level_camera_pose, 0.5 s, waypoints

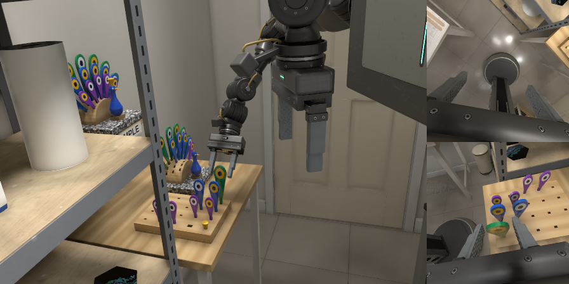R -19 521 1018, -27 70 -66, -94 -4 35, 52. L 110 223 505, 0 100 0, -14 0 99, 110. Base. Camera 663, -3 38 92, 100 8 0
R495630505473570434406496535052 L527556376500600500486500599110 B500500500

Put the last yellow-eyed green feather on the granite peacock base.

R495628505473570434406496535001
